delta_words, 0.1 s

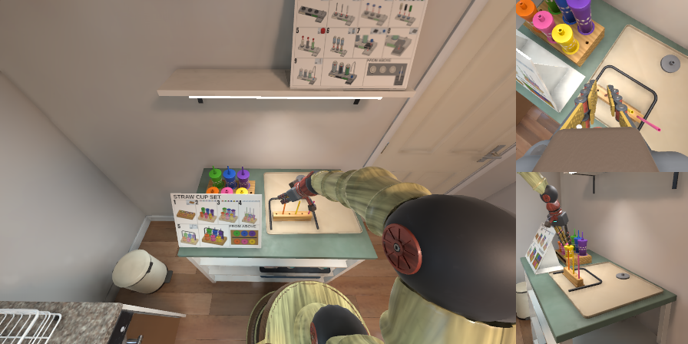R 130 704 467, -27 89 37, 81 0 59, 22. Base. Camera 916, 0 74 67, 100 0 0

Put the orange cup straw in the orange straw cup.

R right 20 down 16 near 13 tipright 1 B500500500
